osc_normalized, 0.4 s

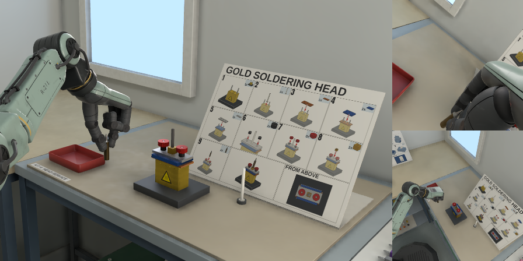R 448 251 969, 5 0 -100, 98 17 5, 0, tips 20 43 148, 21 69 150, 8 54 75, -14 51 68. Camera -101 -682 1360, 63 71 -32, 76 -65 4

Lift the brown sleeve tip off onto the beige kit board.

[-0.100, 0.111, -0.349, 0.000, 0.000, 0.000, 1.00, 0.000, 0.000, 0.000, 0.000, 0.000, 0.000, 0.000, 0.000, 0.000, 0.000, 0.000, 0.000]
